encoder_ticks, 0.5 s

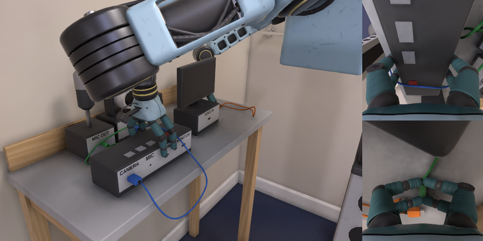R joints 75 35 -111 79 84 -58 22, 491 -186 -7, -1 3 -100, 90 44 1, 0, tips 19 -8 109, 19 8 109, -19 5 106, -19 -5 106. L joints 50 61 -77 117 68 -73 -126, 382 201 60, 0 -14 -99, 100 -2 0, 89, tips 18 52 131, 19 -53 132, -19 -53 132, -19 52 132. Torso joints 755. Base. Camera -85 693 417, 56 -73 -40, -79 -61 0
2904,2444,787,2950,3004,1386,2296,0,19,-8,109,19,8,109,-19,5,106,-19,-5,106,2622,2743,1176,3378,2822,1218,614,89,18,52,131,19,-53,132,-19,-53,132,-19,52,132,755,0,0,2048

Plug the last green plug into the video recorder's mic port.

2898,2437,789,2934,3010,1387,2285,0,19,-4,107,19,3,106,-19,6,107,-19,-5,106,2636,2709,1184,3323,2838,1207,587,74,18,19,129,19,-2,125,-19,-2,124,-19,3,125,755,0,0,2048
